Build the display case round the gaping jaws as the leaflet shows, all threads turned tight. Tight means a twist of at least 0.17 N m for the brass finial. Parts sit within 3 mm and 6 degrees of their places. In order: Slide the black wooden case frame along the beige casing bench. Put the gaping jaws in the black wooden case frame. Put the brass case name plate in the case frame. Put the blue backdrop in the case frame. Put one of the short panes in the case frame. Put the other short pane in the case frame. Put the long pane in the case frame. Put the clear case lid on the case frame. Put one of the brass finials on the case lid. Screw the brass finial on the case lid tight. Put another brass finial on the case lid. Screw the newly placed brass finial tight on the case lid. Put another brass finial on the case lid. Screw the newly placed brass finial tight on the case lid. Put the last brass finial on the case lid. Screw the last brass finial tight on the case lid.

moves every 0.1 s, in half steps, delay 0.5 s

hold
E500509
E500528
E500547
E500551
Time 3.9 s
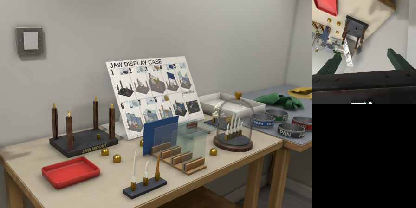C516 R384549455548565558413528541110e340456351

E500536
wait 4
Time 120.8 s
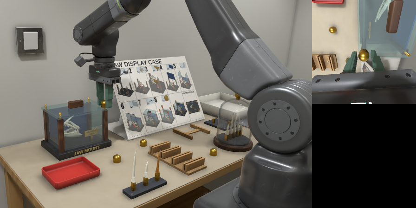C516 R460574498501600500415501553032e506464437

hold
R500498500500500500490
hold
hold
R502498500500544500500
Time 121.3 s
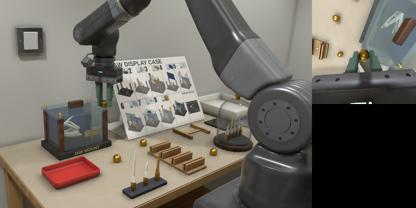C516 R460574498500600500407500537024e506464437

R502498500500588500500
R502498500500604500500
R502498500500606500500
R502498500500606500500
R500498500502606500500
R500498500502606500500
R500498500500606500500
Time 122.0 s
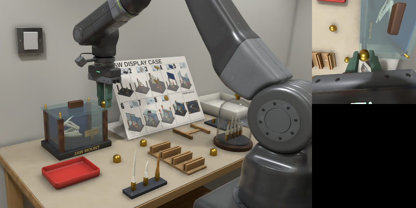C516 R460574498500600500430500571024e506464437

R502498500500606500500
R502498500502606500500
R502498500502606500500
R502498500502604500500
R502498500500604500500
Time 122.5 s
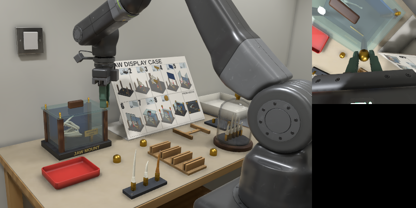C516 R460574498500600500532500595024e506464437

R502498500500604500500
R502498500502604500500
R502498500502606500500
R502498500500606500500
R502498500500604500500
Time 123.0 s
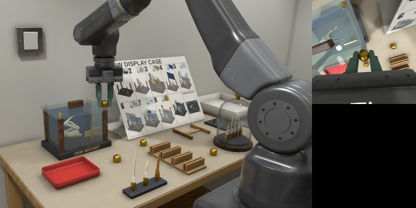C516 R460574498500600499597500525024e507464437

R502498500500604500500
R502498500500604500500
R502498500500604500500
R502498500500604500500
R502498500500604500500
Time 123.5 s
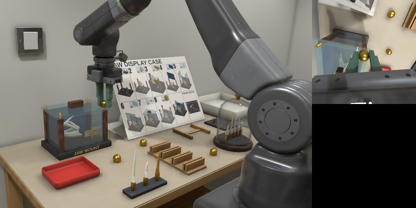C516 R460574498500600500574500432024e507464437

R502498500500598500510
R502498500500562500508
hold
hold
R500500498500492500500
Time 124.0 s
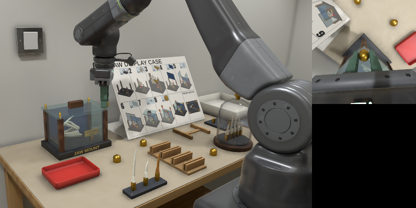C516 R460575498500600500484500401024e507464437

R501500496500456500500
R502498498500416500500
R502498498500398500500
R502498498500396500500
R500498498500394500500
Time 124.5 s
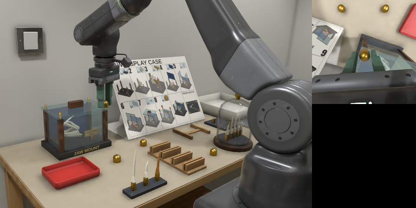C516 R460575499500600500460500408032e507464437

R502498498500394500500
R502498498500396500500
R502498498500396500500
R500498500500394500500
R500500500500394500500
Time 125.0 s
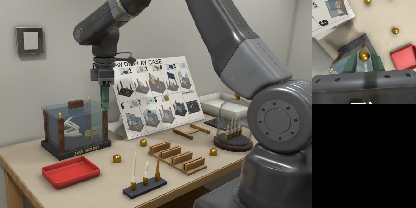C516 R460574498500600500547500412032e507464437

R502500498500396500500
R502498498500396500500
R502498498500394500500
R502498498500394500500
R502498498500396500500
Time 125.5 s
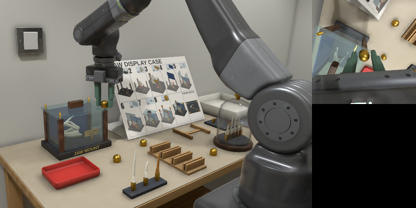C516 R460575498500600500600500492032e506464437

R500498500500396500500
R500498500500396500500
R502500498500396500500
R502500498500394500500
R502498498500394500500
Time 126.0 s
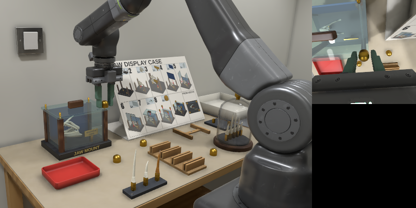C516 R460574498500600500568500573032e507464437

R500498498500396500500
R500498498500396500500
R502498500500394500500
R502498500500402500486
R502498498500440500500
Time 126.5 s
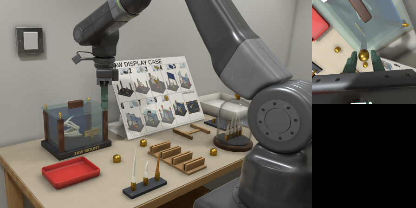C516 R460575498500600500475500597032e506464437

hold
hold
hold
hold
hold
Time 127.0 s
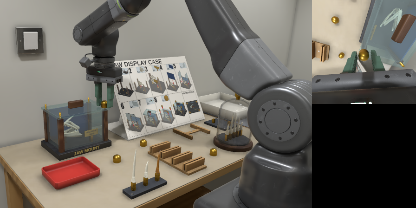C516 R460574498501600500407501536032e506464437

R502500500500544500490
R502500500502588500500
R502500500502602500500
R500500500500604500500
R500500500500606500500
R500500500502606500500
R502500500502604500500
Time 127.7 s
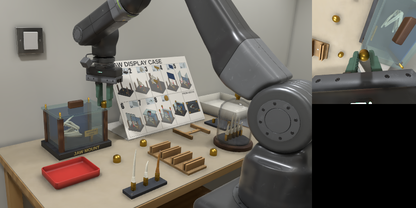C516 R460574498501600500417501555024e506464437

R502500500502604500500
R502500500502606500500
R500500500502606500500
R500500500502604500500
R500500500502604500500
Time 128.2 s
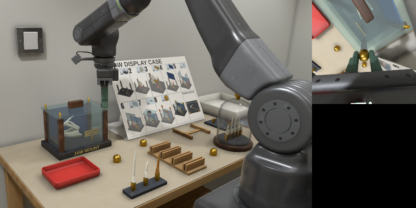C516 R460574498501600500501500600024e506464437

R502500500502606500500
R502500500502606500500
R502500500500604500500
R502500500500604500500
R502500500500606500500
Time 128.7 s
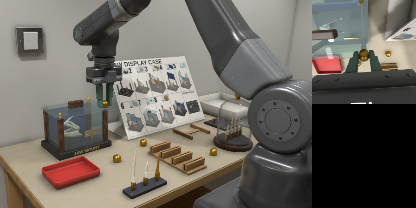C516 R460575498500600499584500554024e506464437

R502500500500606500500
R502500500500604500500
R502500500500604500500
R502500500500606500500
R502500500500606498500
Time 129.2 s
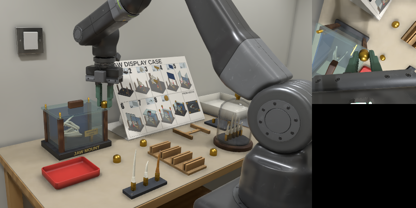C516 R460575498500600499594500467024e506464437

R502500500500604498500
R502500500500598500510
R502500500502562500508
hold
R502500500500502500500
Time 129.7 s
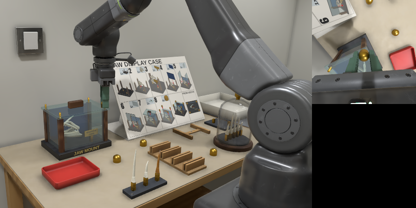C516 R460575498499600500513500401024e506464437

R500498498500492500500
R500496498500454500500
R502498498500414500500
R502498498500396500500
R502498498500394500500
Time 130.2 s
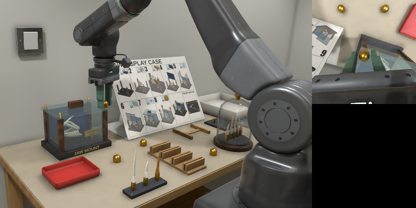C516 R460575498500600500458500409032e506464437

R500498498500394500500
R500500498500392500500
R502500498500392500500
R502498498500394500500
R502498500500394500500
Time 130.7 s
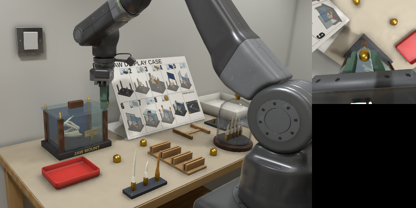C516 R460575498500600500510500401032e506464437

R502498500498392500500
R502498498498392500500
R500498498500394500500
R500498498500394500500
R502500498500392500500
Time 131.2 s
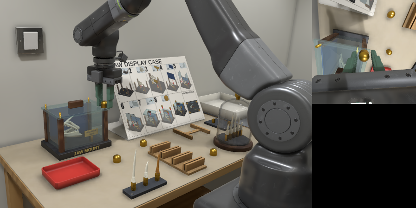C516 R460575498500600500594500466032e506464437

R502500498500392500500
R502498500500394500500
R500498500500394500500
R502498498500392500500
R502498498500392500500
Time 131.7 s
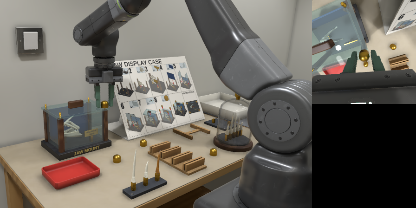C516 R460575498500600500578500562032e506464437

R502498498500394500500
R500498498500394500500
R500498498500392500500
R502498500500392500500
R502500500500400500468
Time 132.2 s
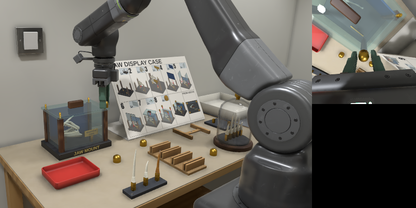C516 R460575498500600500488500599032e506464437

R502500498500438500500
hold
hold
hold
hold
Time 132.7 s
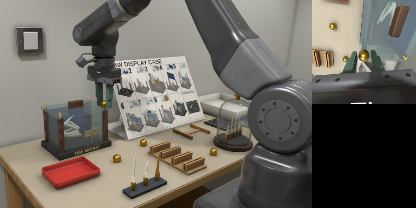C516 R460575498500600500414500551032e506464437

hold
R500498500500544502500
R500498498500590502500
R500498500500604500500
R500498500500604500500
R500498500502606500500
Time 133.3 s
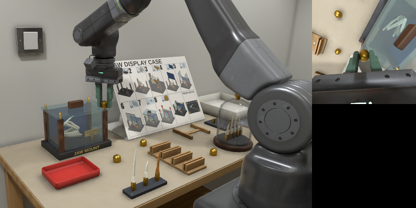C516 R460575498501600500403500526024e506464437

R500498500502606500500
R500498500500606500500
R500498500500606500500
R500498500502606500500
R500498500502606500500
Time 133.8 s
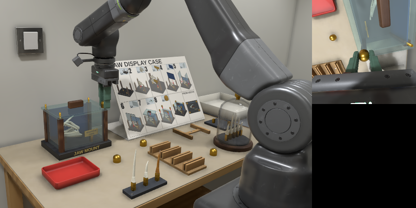C516 R460575498500600500463500593024e506464437

R500498500502606500500
R500498500502606500500
R500498500502606500500
R500498500502606500500
R502498500500606500500
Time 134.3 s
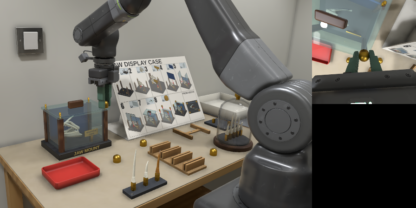C516 R460575498500600499559500581024e506464437

R502498500500606500500
R502498500500606500500
R502498500502606500500
R502498500500606500500
R502498500500606500500
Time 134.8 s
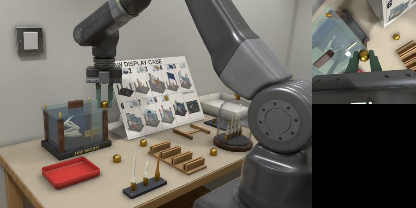C516 R460575498500600500600500504024e506464437

R502498500500606500500
R502498500500606500500
R500498500500606500500
R500498500500600498510
R502498500500564498510
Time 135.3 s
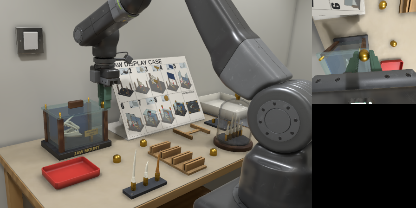C516 R460575498500600500548500412024e506464437

hold
hold
hold
hold
hold
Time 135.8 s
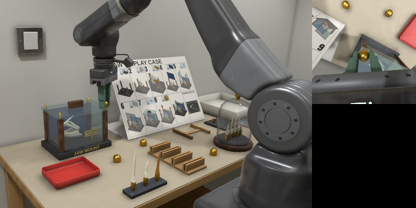C516 R460575498500600500465500406024e506464437

R500498498
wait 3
R502480498
R503460496
R507452493502496502500
R515456484502486502500
R525470472504464503500
R532482463506444503500
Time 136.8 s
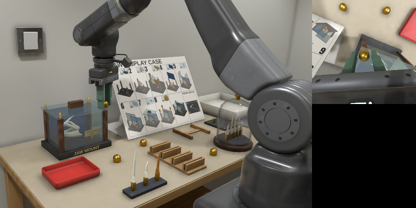C516 R460575498500600500463500407034e506464437

R532490463508432503500
R528496466508426503500
R524504467506422501500
R519510471506422499500
R515518472507424497500
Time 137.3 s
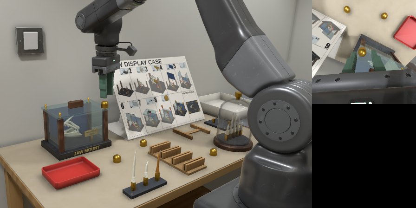C516 R464564494498600502482502402034e514455429

R512522474505424495503
R510526475503422494500
R508530479503422496500
R506530479505424497500
R503530480505424495500
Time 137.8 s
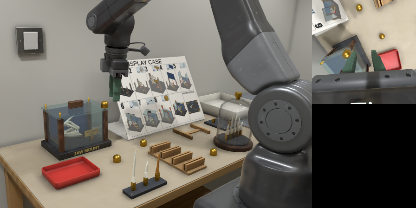C516 R470565485494600506551508414034e519450424

R503530480505422495500
R503532480503422496500
R506532479503424494500
R505532481503424494500
R506532479501422494500
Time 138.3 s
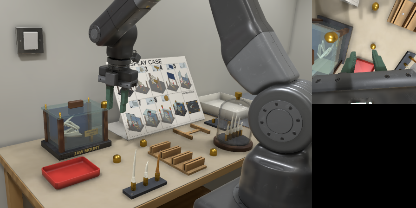C516 R472573480494600506593508464037e517450423

R506536479497424493500
R506548479495426491500
R506558479495432491500
R505554485497456495500
R503544492498482500500
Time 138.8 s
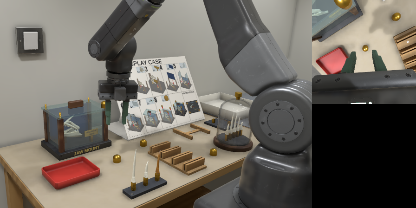C516 R473583474495600505590502543037e512454424

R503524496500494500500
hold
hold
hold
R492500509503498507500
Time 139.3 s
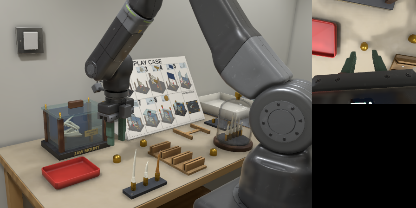C516 R474595469500600500555500584037e505460428

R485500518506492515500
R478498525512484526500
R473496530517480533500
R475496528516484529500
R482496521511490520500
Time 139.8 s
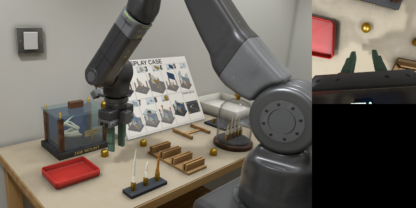C516 R474599469500600500552500585037e503462429

R492498511507496509500
R497498504
hold
hold
R498504500500494500500
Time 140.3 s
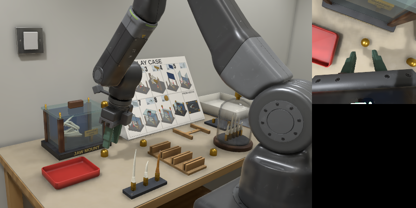C516 R467598476476597510540501592037e506461432

R496514501500490502500
R491530505500490502500
R489542504500494500500
R489538502
R492526501500498500481
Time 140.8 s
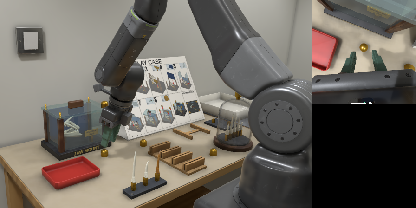C516 R466599477473596511537500593037e506462432

R498512500
hold
hold
hold
hold
